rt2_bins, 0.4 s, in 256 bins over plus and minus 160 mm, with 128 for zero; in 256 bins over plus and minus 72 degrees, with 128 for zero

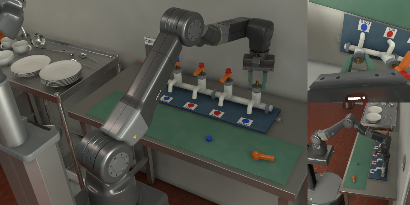R 733 -181 119, 0 0 -100, -32 95 0, 38. Base. Camera -482 -611 894, 66 51 -55, 56 -82 -9

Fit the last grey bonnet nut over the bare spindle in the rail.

0 128 128 128 128 128 105 135 128 128 128
